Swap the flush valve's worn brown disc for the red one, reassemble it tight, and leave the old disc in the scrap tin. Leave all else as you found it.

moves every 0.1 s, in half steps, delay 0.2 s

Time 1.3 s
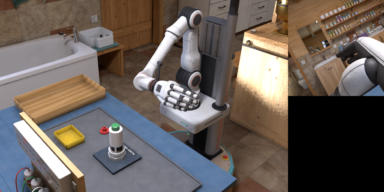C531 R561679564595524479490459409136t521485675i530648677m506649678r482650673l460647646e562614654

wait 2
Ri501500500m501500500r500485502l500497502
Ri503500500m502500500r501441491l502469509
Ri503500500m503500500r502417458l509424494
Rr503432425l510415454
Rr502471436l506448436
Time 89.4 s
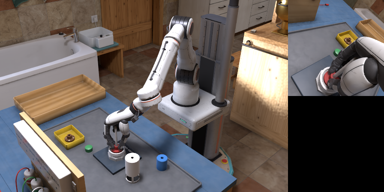C531 R473717523496599489407500536012t521549677i534581678m509583678r486561580l469560572e546612609

R501500502500502500500t500499500i500501500m500501500
Rt500499500m500501500
Rt500498500i500502500m500502500
R501494502t500498500i500503500m500503500
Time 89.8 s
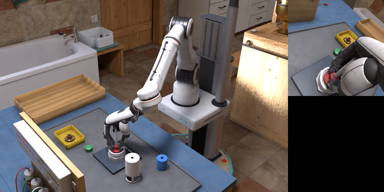C531 R473717523496599489407500538016t521547677i534583678m509584678r486561580l469560572e546613609

R501474502t500495500i500507500m500506500r500499502l500499502
R501450502t500490500i500512500m500511500r500500505l500500504
R501426502t500486500i500515500m500515500r500497508l501497507
R501412504t500484500i500517500m500516500r500499504l502496506
R501408502t500483500i500517500m500517500r500496506l501498506
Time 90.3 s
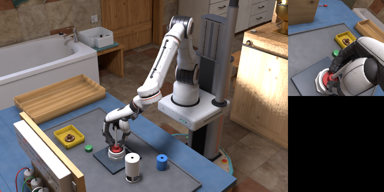C531 R474710523496599489407500538033t521539677i534593678m509594678r486561584l469559576e547611612

R501408502t500484500i500516500m500516500r500498505l501499504
R505408503498500501500m500510500
R516414503494502502500r500500503l500500502
R542440501491502503500
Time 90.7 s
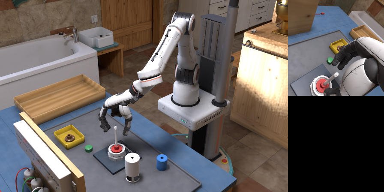C531 R474688523496599488407500538078t521517677i534616678m509617678r486557592l470555583e549609616

R571472498485502507500
R594508496480504509500
R601534498474506511500
R603554500470506512500
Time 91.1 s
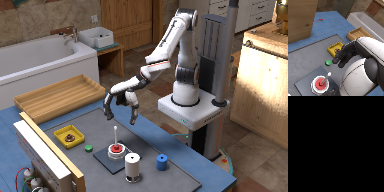C531 R487681521490597478408500540080t521516677i534617678m509617678r486557593l469556584e556605624

R597560500470506512500
R592568499470506512500
R590574500470506512500
R584574500473504509500
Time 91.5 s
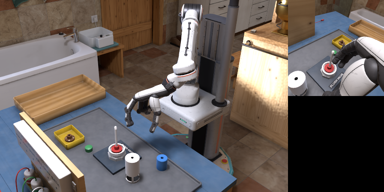C531 R506692520480590460410499544080t521516677i534617678m509617678r486557593l469556584e562603631

R577574498477504508500
R562562496485502505500
R546548498491502503500
R525528500
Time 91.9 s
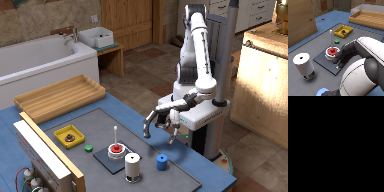C531 R523707518470578446412500547080t521516677i534617678m509617678r486557593l469556584e565604626

R513514500
R504504501
R501500502
hold
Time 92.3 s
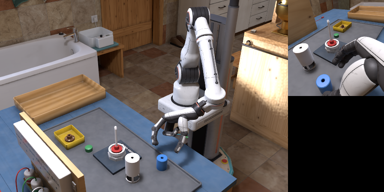C531 R528713517469576443412500548080t521516677i534617678m509617678r486557593l469556584e567605622

hold
hold
hold
hold
R500500500
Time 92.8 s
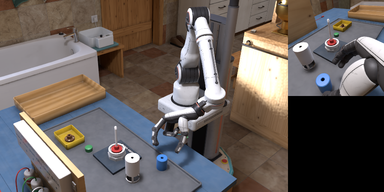C531 R528713517469577444412500548080t521516677i534617678m509617678r486557593l469556584e567605623

hold
R498498501
R498498501498500501500
hold
R499508496t500506500i500495500m500495500
R492522484
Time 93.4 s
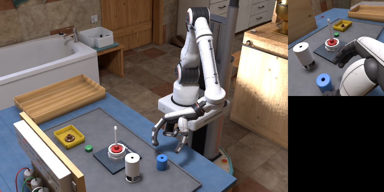C531 R528713517469576443412500548080t521516677i534617678m509617678r486557593l469556584e567605622

R485536473t500506500i500495500m500495500
R481546468t500504500i500495500m500495500
R484542470t500504500i500495500m500495500
R489530478t500504500i500495500m500495500
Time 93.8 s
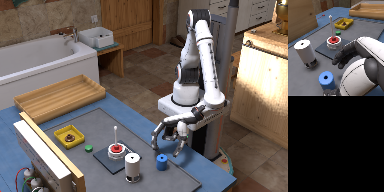C531 R526719513469576443412500548069t521522677i534612678m509612678r486557593l469556584e567608614

R492514490t500504500i500495500m500495500
Rt500504500i500495500m500495500
R499500503t500504500i500495500m500495500
Rt500505500i500495500m500495500
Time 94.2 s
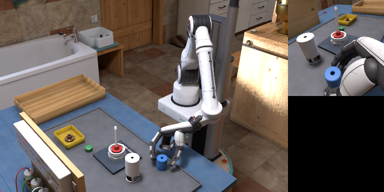C531 R523725508469576443412500548056t521527677i534604678m509604678r486557593l469556584e567611609

Rt500505500i500495500m500495500
Rt500505500i500495500m500495500
Rt500505500i500495500m500495500
Rt500501500i500495500m500495500
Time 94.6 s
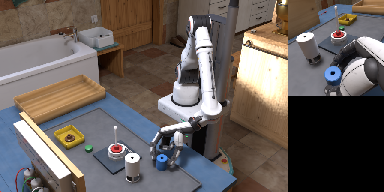C531 R524725508469576443412500548045t522532677i534599678m509599678r486557593l469556584e567611609

Rt500504499i500499500m500499500
Rt500511498i499498499m500498499r500501497l501500497
R500486500t501517496i499495498m500496497r500500496l501501496
R498464501m500494497r500500496
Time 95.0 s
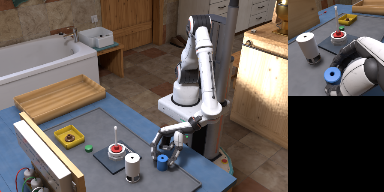C531 R524725508469576443412500548042t522534677i534596678m509596678r486557593l470556584e567611609

R491438505500502500500t501515497i499491499m500492498r500500496l501501496
R478418509500504500500i499491498r500500496
R464406512500508500500r500501496l501501497
R450406514500510500500i499492498r500501496l500501497
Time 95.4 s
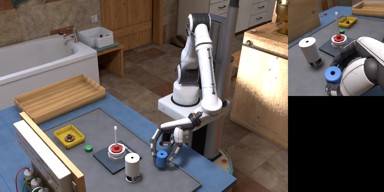C531 R522716509469576443413500549040t522535676i534596678m509597678r486557588l470557579e566608616

R441412519500512500500
R435416519500514500500r499501496l500501497
R431422521500514500500
R425422523499514503500r499501497l500501497
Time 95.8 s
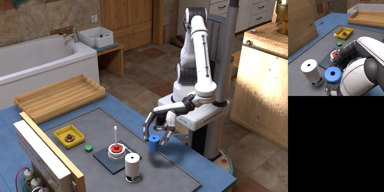C531 R511696512466577446416501555040t521535677i534596678m509596678r486558583l470558575e563605625

R424428525499514503500r500502498
R423432523499514503500
R418440525499514503500
R415448528501512502500r499502499
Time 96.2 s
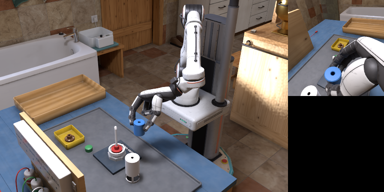C531 R495680517461577450422501563040t521535677i534596678m509596678r486559580l469559572e560604630

R422470526501510502500
R439506520499508503500
R460530513
R483536506
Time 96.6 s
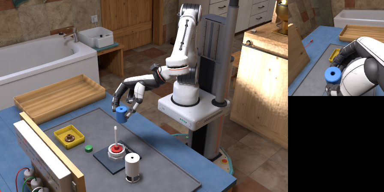C531 R476673523457577453428501569040t521535677i534596678m509596678r485561579l469559572e558604630

R497528503
hold
hold
hold
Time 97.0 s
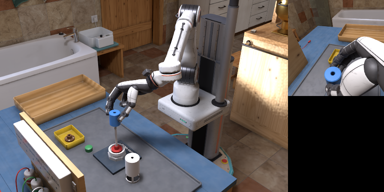C531 R474678523455576453428500569040t521535677i534596678m509596678r485561579l469559572e557604628

hold
R499508503501502497500
R497520503504502494500
R497528503503500497500
R499536503
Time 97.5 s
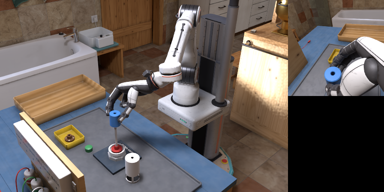C531 R474680524456578455429501570040t521535677i534596678m509596678r485561579l469559572e557604627

R501552502
R501566502
R501574502
R501572502
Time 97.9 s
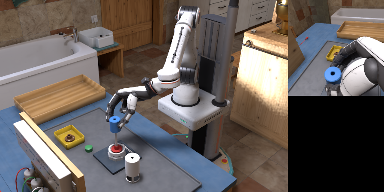C531 R474692524457578455429500570040t521535677i534596678m509596678r485561579l469559572e556605623

R501558502
R501542502
R501526502t503516496m500492497
R499518503
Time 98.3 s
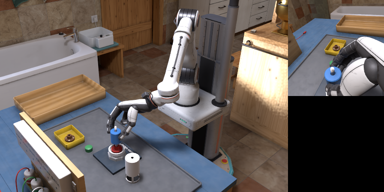C531 R474704524456578455429500570040t521535677i534596678m509596678r485561579l469559572e554607618

hold
hold
R501498502
hold
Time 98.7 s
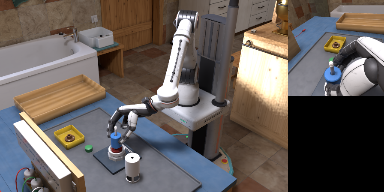C531 R474707524456578455429500570040t522535676i534596678m509596678r485561579l469559572e554608617

Rt501512498i499495499m500494498
Rt500504500i500498500m500498500
R500498500500502500500t500499500i500501500m500501500l500500501
Rt500499500i500501500m500501500l500500501
R500500500500502500500t500498500i500502500m500502500l501500500
Rt500498500i500502500m500502500l501500500
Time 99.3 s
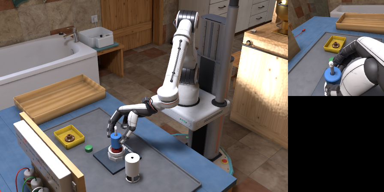C531 R474707524456578456429500571043t522533677i534597678m509597678r485561579l468559572e554608616

R501496504t500495500i500506500m500506500r500499502l501499501
R509480514t500490500i500511500m500512500r500500505l500500504
R518462523t500486500i500515500m500515500r500498505l500499505
R533440529498498501500t500483500i500517500m500516500r500497509l502496506
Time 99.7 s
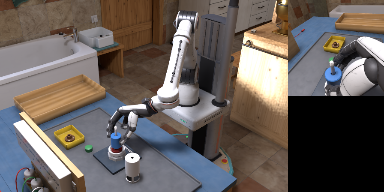C531 R475706524456578456430500571056t522528677i534604678m509605678r485560582l469559574e554607618

R545428527498496501500t500487500i500514500m500513500l501497507
R556426503498494501500t500492500r500501505l501499505
R562434471499492503500r500500503l501500503
R560462438497490503500r500500503l501500502
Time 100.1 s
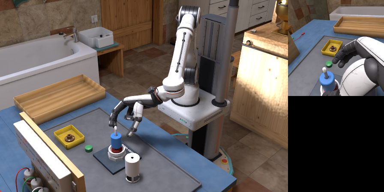C531 R482694529456577454428501569089t522511677i534622678m509622678r486558590l469555582e559604630

R555490419495490504500
R547522413495490504500r500499502
R539542415494490502500r500499501
R524552433496490501500
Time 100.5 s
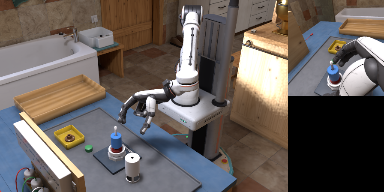C531 R494688515457575450424500565093t522509677i534623678m509623678r486558593l470555584e560606622

R510550454496492501500
R502538474
R501522489
R499508498
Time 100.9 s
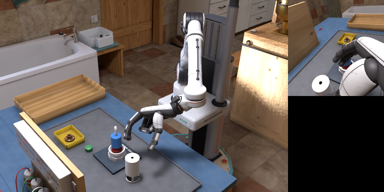C531 R499698501459574446421500561093t522509677i534623678m509623678r486557594l470556584e560610611

hold
hold
hold
R493514492t500504500i499496500m500495500
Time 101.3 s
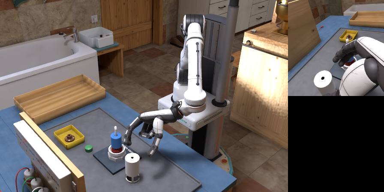C531 R499700500459573446420500560093t522509677i534623678m509623678r486557594l470556584e560610610

R485530480
R477544470t500504500i500496500m500495500
R475542468t500504500i500496500m500495500
R479534475i500496500m500495500
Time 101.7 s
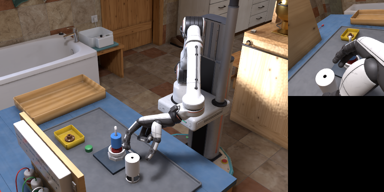C531 R496706496459574446420500560085t522513677i533620678m509618678r486557594l470556584e559613604

R487520485t500504500i500495500m500495500
R496508495t500504500i500495500m500494500
Rt500504500i500495500m500494500
Rt499504500i500495500m500494500
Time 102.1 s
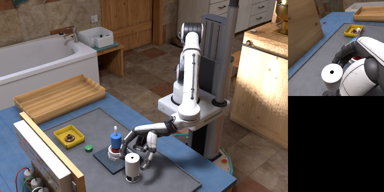C531 R493712492459573446420500560074t522517677i534614678m509612678r486557594l470556584e557617599

Rt499504500i500495500m500494500
Rt500504500i500494500m500494500
Rt500505500i500494500m500494500
Rt500505500i500494500m500494500
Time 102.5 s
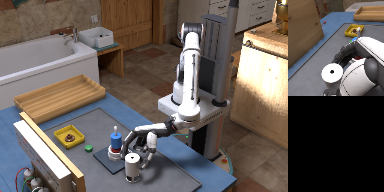C531 R493711492459573446420500560060t521523677i533606678m509603678r486557594l470556584e557617599

Rt500505500i500494500m500498500
Rt500500499i500494500
Ri500494500m500500499
R499498503t500509499i500497499m500495498r500500499
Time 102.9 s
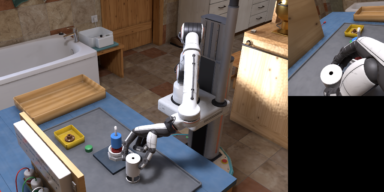C531 R493711492459573446420500560055t521524677i534599679m509601679r486557594l470556584e557617599

R499494503t501518498i499495498m500492497r500500496l501501497
R499474504t502523497i499493498m499490498l501501496
R499448504i499491498m499490497r500500496
R494420513500502500500r500500496l501501496
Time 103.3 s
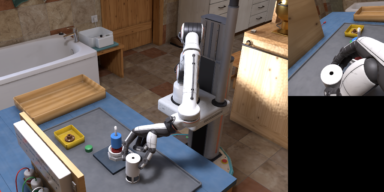C531 R493710492459573446420500560052t521526677i534599678m509600678r486557591l470556582e557616600

R487404523500504500500m500489497r500500496
R480394536498506501500r500501496l500501497
R477398544500506500500r500501496l500501497
R470402550500506500500
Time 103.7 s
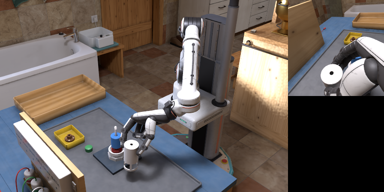C531 R490691496458573446422501562052t521526677i534599678m509600678r486557586l470557577e558611609

R468404555500508500500r500501496l500501497
R466414557500510500500
R463416561501508502500
R459422568501508502500r499502498l500501498
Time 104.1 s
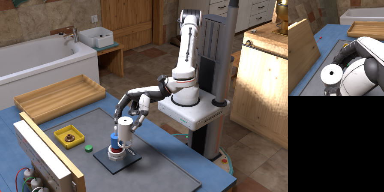C531 R483669509456574449425501566052t521526677i534599678m509600678r486558581l469559574e558606621

R460438570
R468478555500504500500
R476512542
R486532521501504502500
